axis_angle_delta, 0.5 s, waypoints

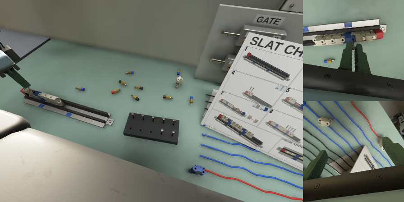R 337 -574 156, 1 1 -100, -86 51 0, 110. L 356 527 108, 0 -1 -100, 34 94 -1, 7. Base. Head 17 54. Camera 189 22 435, 56 17 -81, 30 -95 0

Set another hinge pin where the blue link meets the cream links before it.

right position: 0.0 0.0 0.0
left position: 0.0 0.0 -2.3; gripper: 1.7
base: 0.0 0.0 0.0
head: 0.0 -0.1
